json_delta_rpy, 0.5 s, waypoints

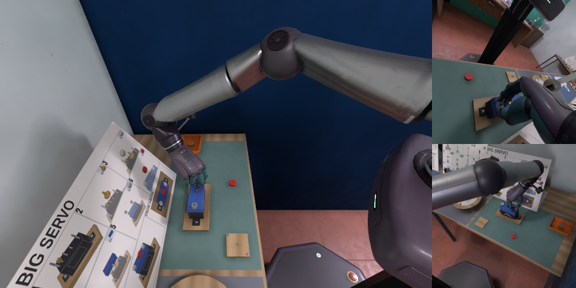R 553 125 93, -1 0 -100, -100 6 1, 9, tips 16 33 124, 23 58 125, 6 55 124, -10 43 56, -22 42 51. Base. Camera 257 384 616, 46 -57 -69, -79 -61 -3

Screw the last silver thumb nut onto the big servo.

{"arm": {"position": {"x": 2.1, "y": -1.4, "z": -1.4}, "rotation": {"roll": 0.2, "pitch": -0.1, "yaw": -58.8}, "grip": 0.00, "thumb": {"thumb_x": 0.0, "thumb_y": 19.9, "thumb_z": -7.0}, "index": {"index_x": -2.3, "index_y": -11.6, "index_z": -4.6}, "middle": {"middle_x": -0.9, "middle_y": -7.0, "middle_z": -3.0}, "ring": {"ring_x": 0.2, "ring_y": -0.1, "ring_z": -0.2}, "little": {"little_x": 0.4, "little_y": 0.0, "little_z": 0.0}}, "base": {"forward": -0.1, "left": 0.0, "turn_left": 0.0}}
